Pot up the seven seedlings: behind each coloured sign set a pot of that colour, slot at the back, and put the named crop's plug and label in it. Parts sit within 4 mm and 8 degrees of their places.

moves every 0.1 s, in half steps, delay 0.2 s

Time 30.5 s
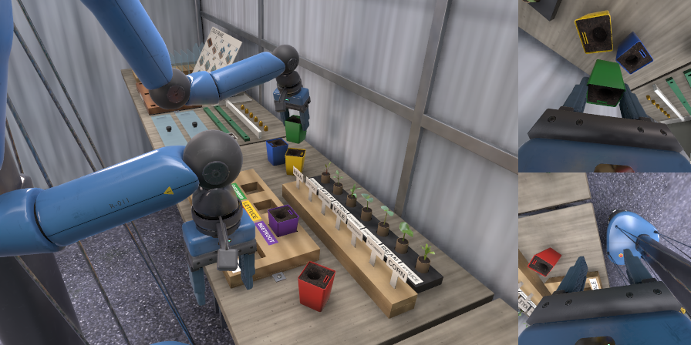C530 R486616357500600500408500460066e409571341 L526618520520594528419500559055e442573466

L445502409500530500500
L439502412500530500500
L435500414500530500500
L432504419500530502500
L430508421500528502500
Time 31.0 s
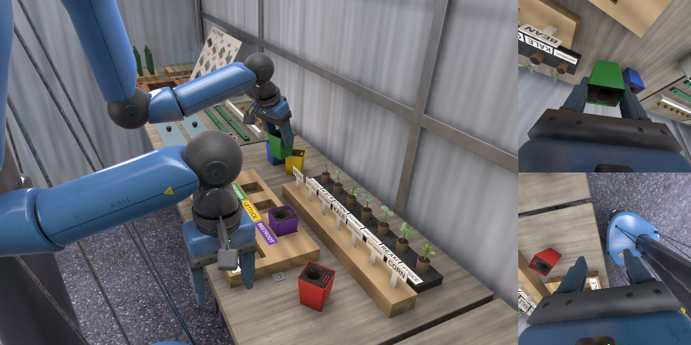C530 R486616357500600500408500460066e409571341 L512618494527594521439500579055e419577454

L436520430498526500500
L448538443498522500500
L464544461500514500500
L483538480500508500500
L495524495
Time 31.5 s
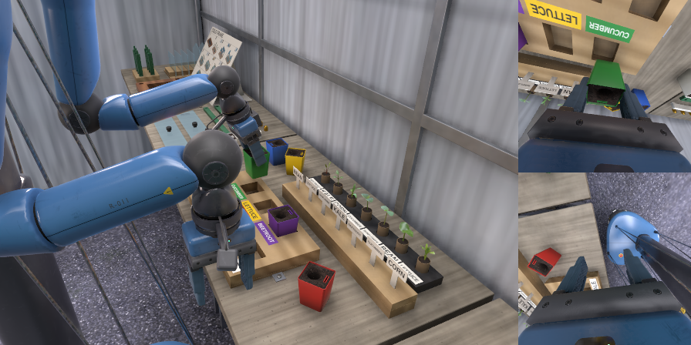C530 R486616357500600500408500460066e409571341 L496624475531594514459500591055e399575449

hold
hold
hold
hold
L500508498
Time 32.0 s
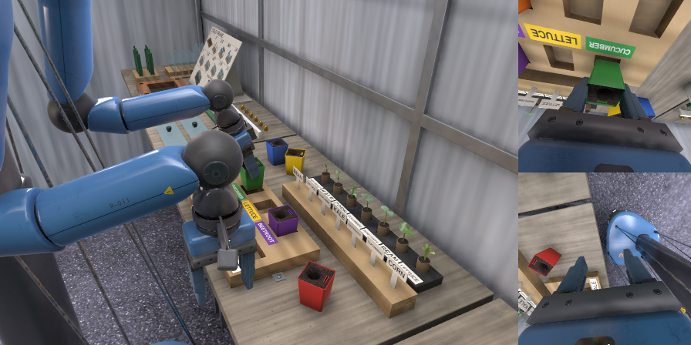C530 R486616357500600500408500460066e409571341 L495628474531594514461500592055e398575449

L502520498
L502530500
L500534500
L500528500
L500520500
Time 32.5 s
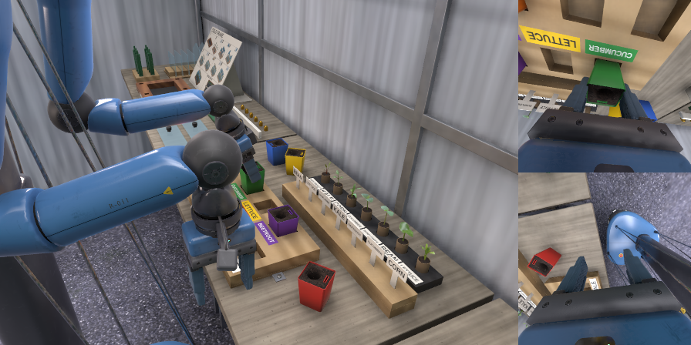C530 R486616357500600500408500460066e409571341 L495634474531594514461500592055e398575449

hold
hold
hold
L500500500500500500512
hold
hold
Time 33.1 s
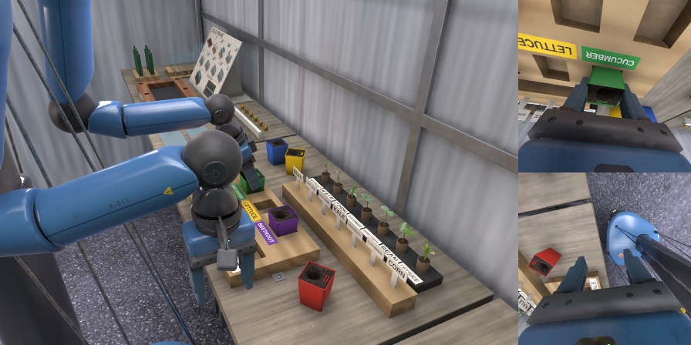C530 R486616357500600500408500460066e409571341 L495637474531594514461500592055e398575449

hold
L500498500
L500488500
L498474500
L498460502
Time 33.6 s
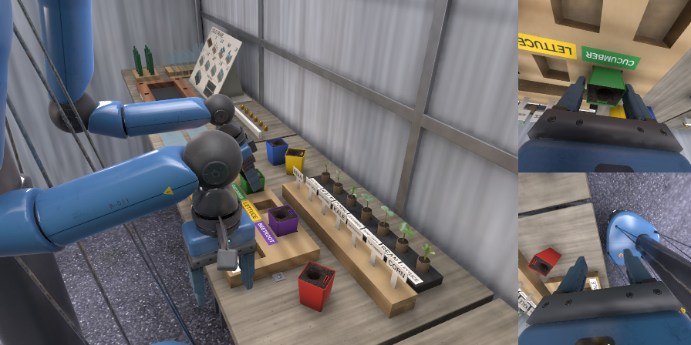C530 R486616357500600500408500460066e409571341 L495637474531594514461500592067e398575449

L495454511498500502500
L489464536497500505500
L482482561497500508500
L475496582496500513500
L471502595494500515500
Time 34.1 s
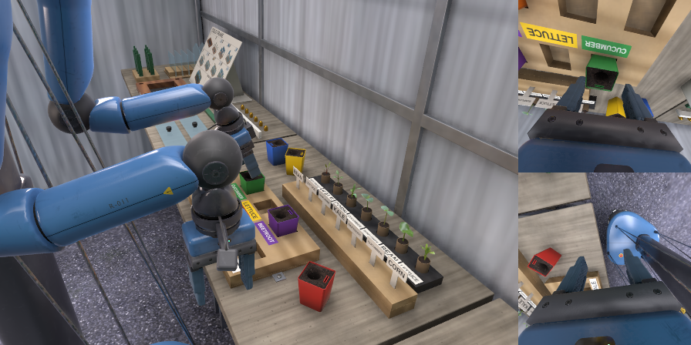C530 R486616357500600500408500460066e409571341 L493627479529595512461500592067e401576447

L468502601494500515500
L468502601496498515500
L468502601496498515500
L467502599494500515500
L467502599494500515500
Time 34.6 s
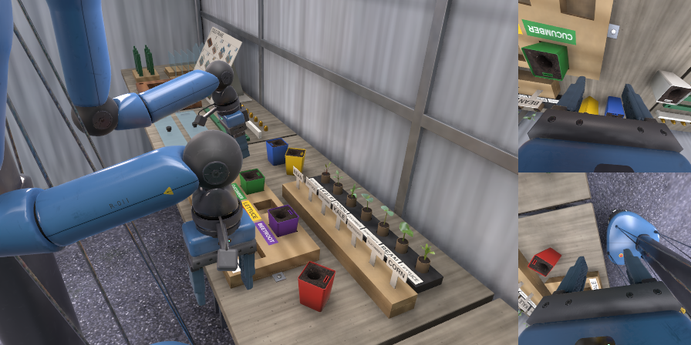C530 R486616357500600500408500460066e409571341 L484628505517598507460501592067e415577451

L467502599496500517500
L471502593496500515500
L475502582496500513500
L482500559499500508500
L489500534501500506500
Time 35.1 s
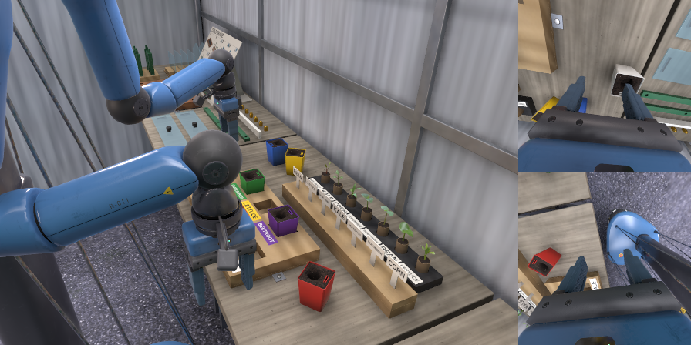C530 R486616357500600500408500460066e409571341 L475628532504600500461501592067e427575468

L494500513
L499498504
L500498500
hold
L502502500
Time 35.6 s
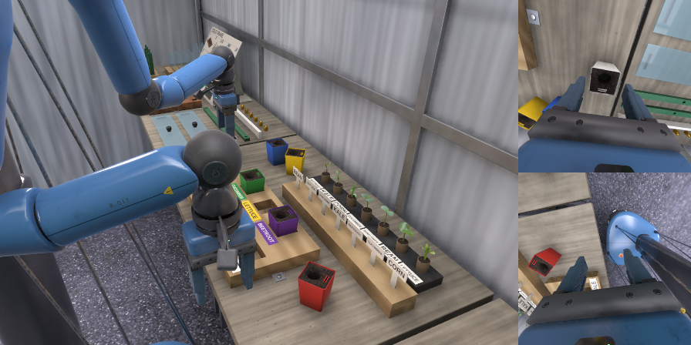C530 R486616357500600500408500460066e409571341 L473628538500600500461500592067e429574472

L502510500
L502520500
L502534498
L502544500
L502538500
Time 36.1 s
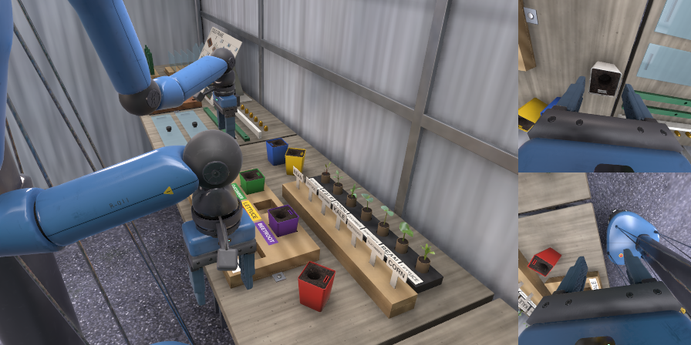C530 R486616357500600500408500460066e409571341 L473632538500600500461500592067e429574471

L500524500500500500500
L500512500
hold
hold
hold
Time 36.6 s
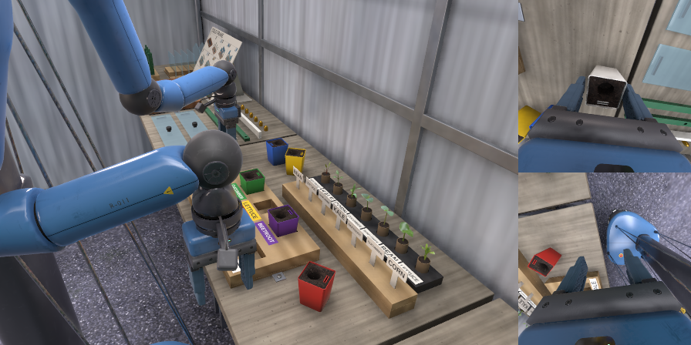C530 R486616357500600500408500460066e409571341 L473639538500600500461500592067e429574472

L500500500500500500497
hold
hold
hold
L500498500500500500497
hold
